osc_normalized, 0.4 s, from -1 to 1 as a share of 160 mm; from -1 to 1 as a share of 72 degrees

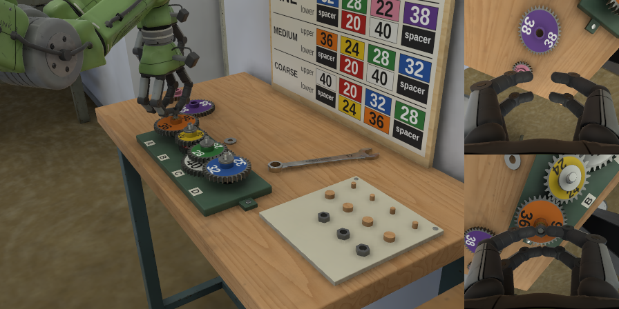R 407 53 66, 0 0 -100, -87 -50 0, 13, tips 18 -15 130, 18 14 130, -18 6 130, -18 -6 130. L 476 242 107, 0 0 -100, -89 -45 0, 25, tips 18 21 130, 18 -20 130, -18 -20 130, -18 20 130. Base. Camera 92 -864 466, 39 79 -47, 88 -47 -7

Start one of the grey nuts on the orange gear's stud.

[0.018, 0.007, -0.008, -0.001, 0.001, -0.104, 1.00, 0.000, 0.000, 0.000, 0.000, 0.000, 0.000, 0.000, 0.000, 0.000, 0.000, 0.000, 0.000, 0.000, 0.000, 0.000, 0.000, 0.000, 0.000, 0.61, 0.000, 0.000, 0.000, 0.000, 0.000, 0.000, 0.000, 0.000, 0.000, 0.000, 0.000, 0.000, 0.000, 0.000, 0.000]
